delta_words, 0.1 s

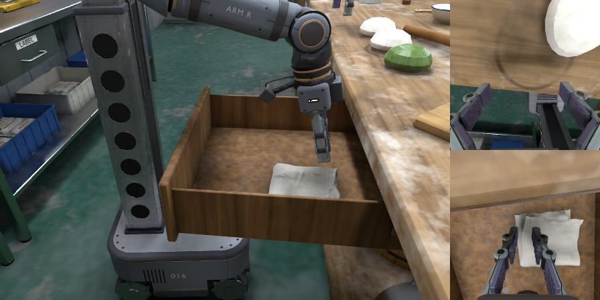R 182 363 562, 23 97 -7, -27 0 -96, 24. L 355 225 1128, 0 100 0, 1 0 -100, 106. Camera 1079, -1 54 84, 100 3 0

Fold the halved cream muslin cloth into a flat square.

R right 4 down 8 near 2 cw 3 close 3 L right 0 tipaway 0
